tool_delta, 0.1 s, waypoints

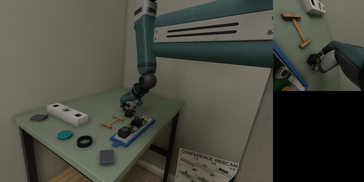R -16 304 692, 17 92 36, -91 0 42, 17, tips 15 24 124, 16 68 125, 7 43 71. Base. Camera 1133, 2 26 96, 100 -8 0

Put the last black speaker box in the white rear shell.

R500500500499499500486t501511498i501491498m500500496 B500500501
